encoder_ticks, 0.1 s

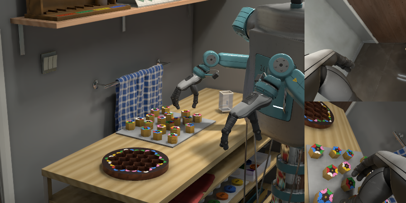R joints -49 10 55 131 54 -58 -12, 159 -495 121, 0 0 -100, 94 -33 0, 53, tips 15 13 124, 21 81 125, 4 81 125. L joints 31 39 -26 139 30 -107 47, 413 216 258, 0 0 -100, -100 0 0, 96, tips 15 12 123, 21 -106 124, 4 -106 125. Torso joints 348. Base. Camera 1230 1255 767, -44 -85 -29, -89 46 0
1487,2164,2676,3537,2665,1383,1909,53,15,13,124,21,81,125,4,81,125,2406,2490,1755,3630,2384,833,2578,96,15,12,123,21,-106,124,4,-106,125,348,0,0,2048

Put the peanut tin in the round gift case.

1495,2144,2656,3533,2637,1395,1910,49,15,12,124,21,79,125,4,79,125,2406,2490,1756,3630,2384,833,2578,96,15,12,123,21,-106,124,4,-106,125,348,0,0,2048
